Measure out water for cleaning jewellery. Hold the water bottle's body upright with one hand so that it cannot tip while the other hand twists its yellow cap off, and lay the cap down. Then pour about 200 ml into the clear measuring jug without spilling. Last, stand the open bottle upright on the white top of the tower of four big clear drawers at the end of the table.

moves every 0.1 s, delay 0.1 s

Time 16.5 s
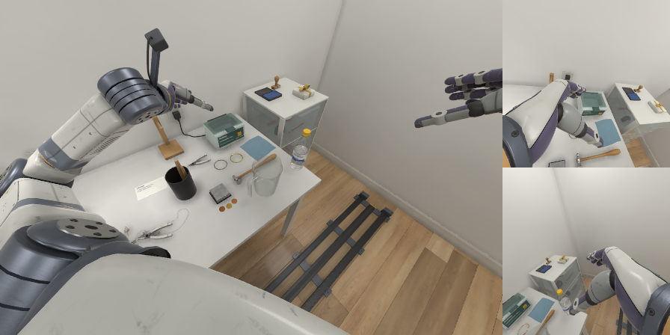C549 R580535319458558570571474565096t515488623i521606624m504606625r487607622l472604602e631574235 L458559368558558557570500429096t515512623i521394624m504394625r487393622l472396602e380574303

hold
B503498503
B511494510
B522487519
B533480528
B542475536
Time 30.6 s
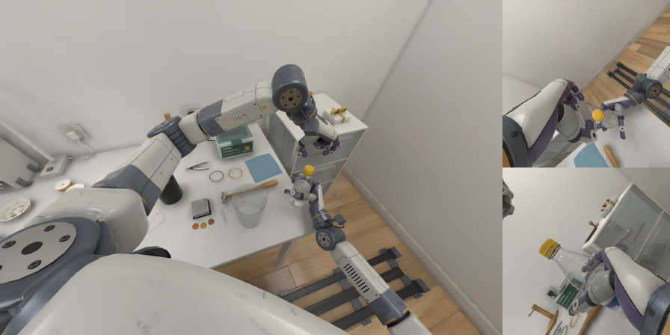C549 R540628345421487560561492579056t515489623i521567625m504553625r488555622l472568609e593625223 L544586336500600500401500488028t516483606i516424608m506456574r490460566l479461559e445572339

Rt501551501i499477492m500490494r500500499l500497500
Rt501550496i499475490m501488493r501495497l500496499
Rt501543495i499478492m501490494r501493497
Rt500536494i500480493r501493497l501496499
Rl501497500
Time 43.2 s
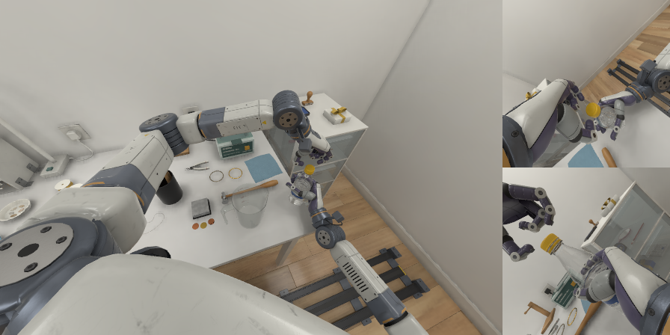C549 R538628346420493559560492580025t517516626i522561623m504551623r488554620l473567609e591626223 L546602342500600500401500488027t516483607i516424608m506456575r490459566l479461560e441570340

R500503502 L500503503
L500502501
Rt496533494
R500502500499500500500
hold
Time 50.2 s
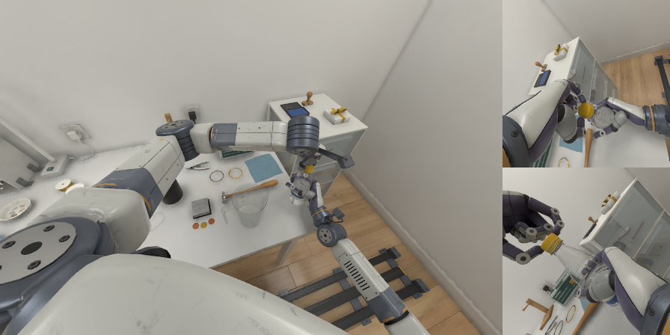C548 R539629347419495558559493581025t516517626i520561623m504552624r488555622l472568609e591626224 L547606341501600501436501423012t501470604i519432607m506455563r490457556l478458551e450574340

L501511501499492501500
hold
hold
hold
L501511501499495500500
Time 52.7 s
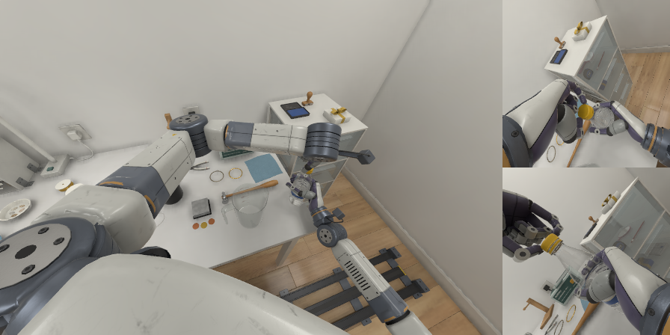C548 R539629347419495558558493581023t516518626i520561623m504552624r488554621l472568609e592625224 L547606341499600500470500405010t497469605i520434607m506455563r490457556l478458551e460569340

L502511500500491499500e506496500
L502511500500491499500e508498499
L501511500499492500500e507498499
L502511500499494500500e505501499
Le503503499
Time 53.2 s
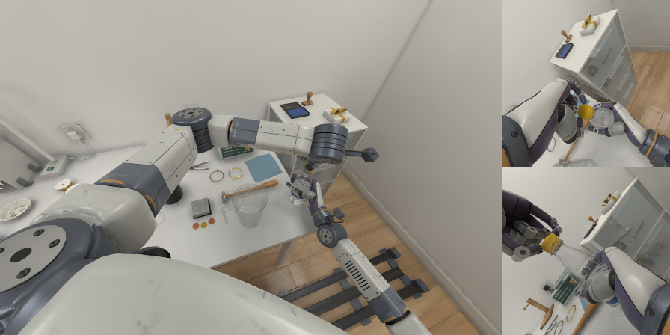C548 R539629347419495558558493581023t516518626i520561623m504552624r488554621l472568609e592625224 L547606341499600500479500402010t497469605i520434607m506455563r490457556l478458551e462566340

hold
hold
L501511500500495500500e504502499
L501511500500492500500e506499499
L501511500500490500500e508497499
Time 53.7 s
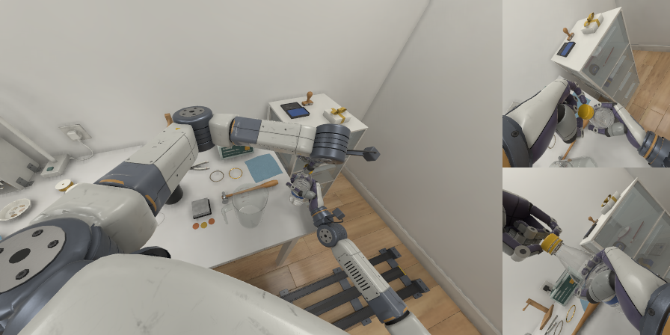C548 R539629347419495558558493581023t516518626i520561623m504552624r488554621l472568609e592625224 L547606341500600500484500401010t498469605i520434607m506455563r490457556l478458551e464564340

L501512501500490500500e508497499
L501512501500490500500e508497499
L500512501499490500500e507497499
L501512501499490500500e507496499
L501512502500491500500e506498499
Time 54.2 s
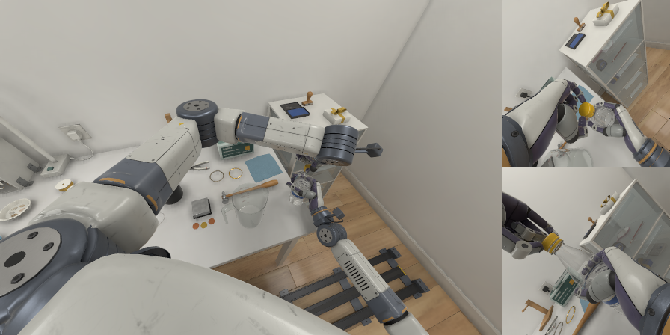C548 R539628347419495559559493580023t516518626i520561623m504552624r488554621l472567609e591626224 L547606341500600500499500400013t506471605i518431607m506455563r490457556l478458551e466560340

L501512502500491500500e509498498
L501512502499491500500e508499498
L501511502499491501500e508499498
Rt496531495m500498500r501495498l501495500 L501511502499492501500e508498498
L501511502499492501500e508497498
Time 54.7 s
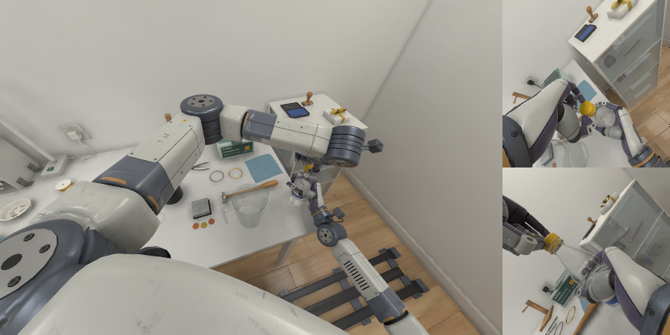C548 R539629347419495559559494580023t516518626i520561623m504552624r488554621l472567609e591626224 L546606342500600501515501401013t511472605i517431606m506455563r490457556l478458551e470557340

L501511502499492500500e508497498
Rt496533494i501485496 L501511502499494500500e504499499
hold
hold
Rt496530495i500485496 L499508501499490501500t509473486i507530483e508494498
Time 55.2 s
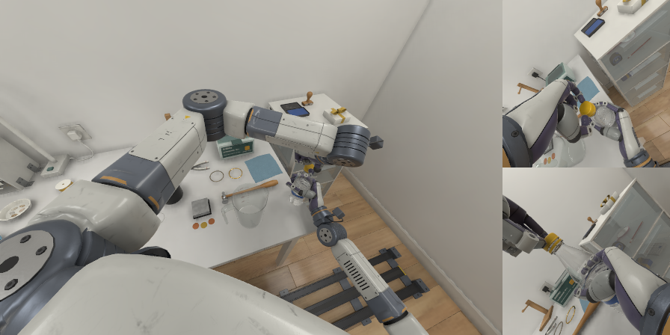C548 R539629347419495559559494580026t516517626i521562623m504553625r488554621l472567609e591626224 L546606342501600500524500403014t511472605i517431606m506455563r490457556l478458551e472554339

Rt495526496i499487496m500498499r500496498 L498505501499478501500t508476488i505528486e517485496
Rt495524497i499488497m500499500l500496499 L500503501499465501500t507478490i505526488e527475490
Rt494522498i500489498r500497499 L501501501500456501500t506480491i504524489e534468485
Rt494520498i500490498m501500500 L501501500500451501500t506480491i504523489e536473482
Rt494520498m500500499r501498499l500497500 L502501501500450500500t506481491i503521490
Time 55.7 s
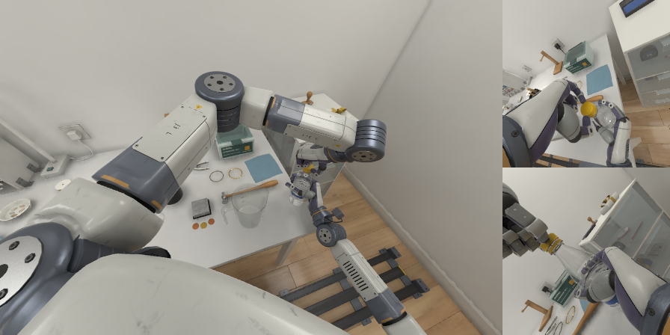C548 R539629347420495559559494580029t515514627i521563624m504553626r488554621l472567608e590626223 L545606341500600500576500435014t513473606i519433607m506455563r490457556l478458551e485541334

Rt495520498 L502501501500450500500e523505488
L502502501499450500500t505481491i504520490e522502488
Rt495519498m500500501r500499500l500497500 L502502501500450500500e519499489
L502502502500450500500t504482491i504519490e514501492
Ri500489497 L502501503500449500500
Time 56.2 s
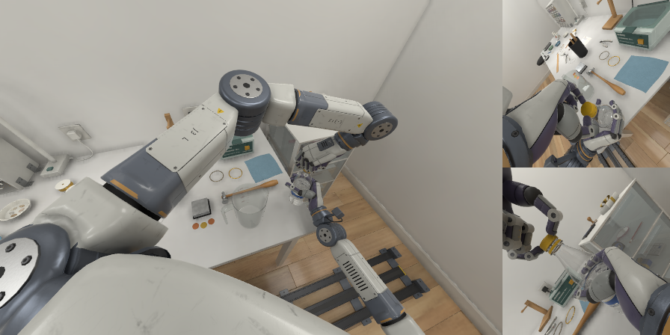C548 R538628347420495559560494580029t515514626i520563624m504554626r488555621l472568609e589627223 L546605341500600500598500518014t514474607i519433608m506455563r490457556l478458551e495542328

Rm500499499r500498499 L502501503500449500500
L501501503499449500500e489519508
L500501503499450500500
L499501503500450500500e472506516
Rt496518499i500490498 L499501503500449500500
